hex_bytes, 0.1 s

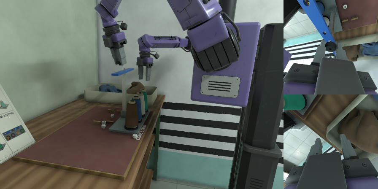R 20 155 1074, 0 100 0, -69 0 73, 50. L -93 45 812, 23 94 25, -74 0 67, 28. Base. Camera 341, 1 23 97, 100 -3 0

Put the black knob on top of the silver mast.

80080080080080080076B7B37F8837800800800FF4800800800
